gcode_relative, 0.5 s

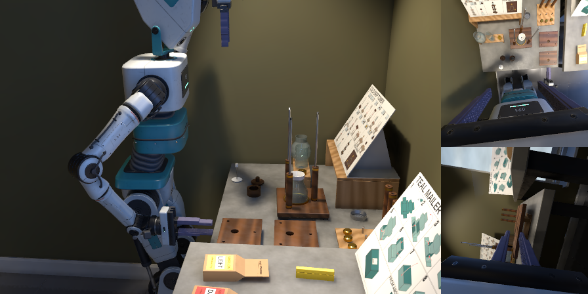R 245 -347 771, 100 -8 0, 0 0 -100, 26. L 303 4 1351, 0 0 -100, 0 -100 0, 128. Base. Camera 373 -1701 1555, -6 94 -34, 100 5 -3

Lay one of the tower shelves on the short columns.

T1 G91 G1 X4.2 Y-0.2 Z-13.7
